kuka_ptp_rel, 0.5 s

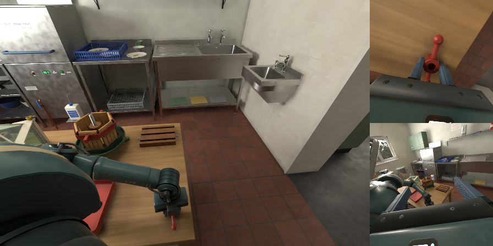R joints 47 35 24 129 -64 89 0, 310 -199 611, 27 96 -7, 96 -27 5, 110. L joints 32 53 -74 115 -135 76 105, 307 216 22, 1 1 -100, 67 -74 0, 35. Torso joints 469. Base. Head 30 38. Camera 104 43 649, 68 39 -61, 50 -87 0

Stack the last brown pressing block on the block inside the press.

R: PTP_REL {A1 -0.03, A2 0.00, A3 0.06, A4 0.03, A5 0.03, A6 0.02, A7 0.01}
L: PTP_REL {A1 2.59, A2 2.52, A3 2.54, A4 6.58, A5 3.89, A6 5.38, A7 1.35}
L: GRIP(24.4)
